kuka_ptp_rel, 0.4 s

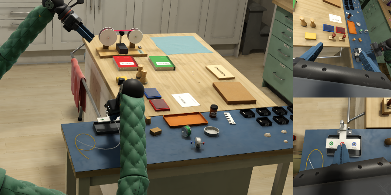R joints 63 6 -58 103 -99 88 -22, 621 282 863, -19 55 -81, 95 32 0, 1. L joints 4 66 43 123 -90 90 19, 562 589 1077, 72 -30 -63, -20 -95 23, 110. Torso joints 466. Camera 310 -1343 1783, 23 86 -45, 97 -22 8

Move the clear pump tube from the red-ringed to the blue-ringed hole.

R: PTP_REL {A1 7.03, A2 -2.13, A3 -3.68, A4 -2.06, A5 0.10, A6 8.03, A7 3.54}
R: GRIP(0.4)
